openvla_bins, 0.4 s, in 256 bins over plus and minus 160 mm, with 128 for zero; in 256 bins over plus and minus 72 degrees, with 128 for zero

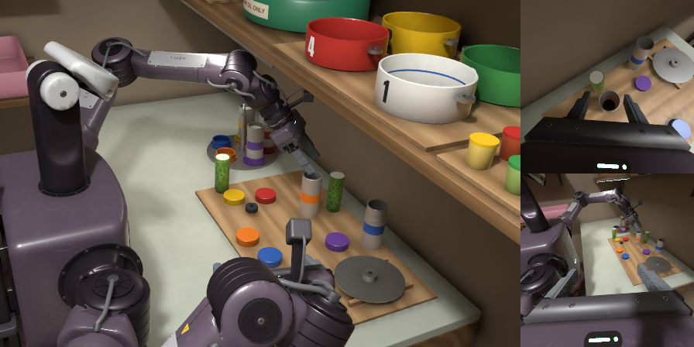R 5 126 788, -22 -15 96, 97 -7 22, 110. L 124 -29 1419, 58 75 32, -22 53 -82, 61. Base. Camera 827, 5 -87 -50

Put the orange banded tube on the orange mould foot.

128 128 128 128 128 128 255 131 135 127 125 126 134 141 128 128 128
